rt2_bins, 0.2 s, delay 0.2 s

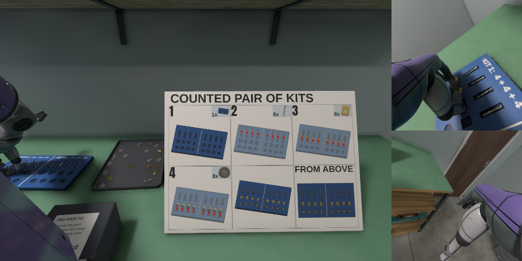R 332 -398 239, 17 0 -98, 98 0 17, 96, tips 15 -12 123, 21 106 124, 4 106 125, -13 107 122. L 106 761 11, -2 2 -100, 73 -69 -3, 3, tips 18 -33 106, 19 -57 108, 6 -45 64, -10 -42 57. Base. Head 45 27. Camera 194 65 369, 63 63 -45, 71 -71 0

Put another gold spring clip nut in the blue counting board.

0 128 128 128 128 128 128 0 128 128 128 128 128 128 128 128 128 128 128 128 128 128 128 128 128 128 218 128 128 128 128 127 128 128 128 131 128 129 131 128 128 128 128 128
